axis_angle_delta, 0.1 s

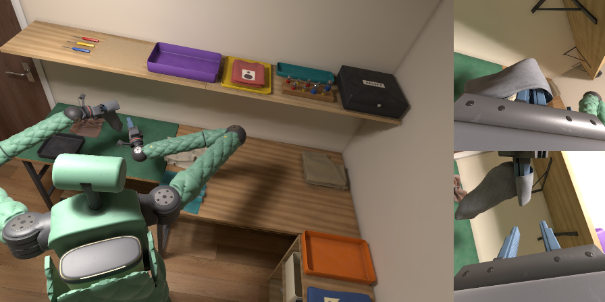R 687 -182 390, 98 11 18, -17 -1 98, 40. L 813 -108 408, 38 -91 -19, -70 -41 59, 4. Base. Camera -576 -111 1547, 60 -33 -73, -34 -93 15

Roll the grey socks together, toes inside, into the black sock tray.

right position: 0.0 0.0 0.0
left position: 0.1 -0.1 0.0; rotation: 0.41 -0.91 0.00 8.9; gripper: 0.2
base: 0.0 0.0 0.0
